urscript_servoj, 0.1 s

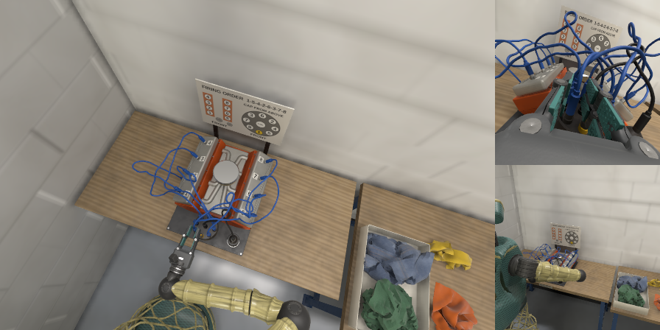R joints 56 32 71 125 -44 100 101, 602 0 213, 100 3 1, 3 -100 -1, 25. Torso joints 823. Base. Camera 509 -210 1303, 40 9 -91, 35 -93 6
servoj([0.9832, 0.5611, 1.2383, 2.1782, -0.7669, 1.7478, 1.7624])
rq_move(197)
set_torso([0.823])
set_base([0.000, 0.000, 0.0000])

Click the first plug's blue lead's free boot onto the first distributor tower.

servoj([0.9797, 0.5599, 1.2339, 2.1891, -0.7740, 1.7597, 1.7557])
rq_move(186)
